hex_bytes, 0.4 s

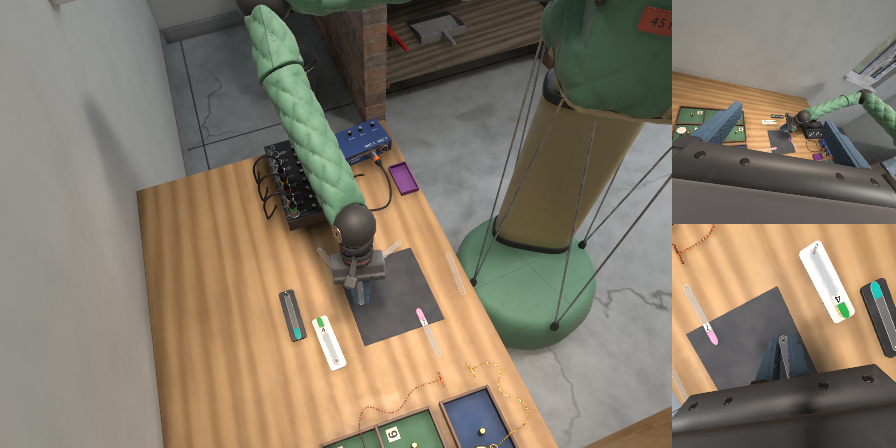R -20 1011 463, 3 95 -31, -100 0 -8, 12. L 381 464 179, -93 32 18, 9 -29 95, 110. Camera 1896, -6 83 55, 100 8 0

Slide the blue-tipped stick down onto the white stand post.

A279828D38D4805582EBD800800801800800800000
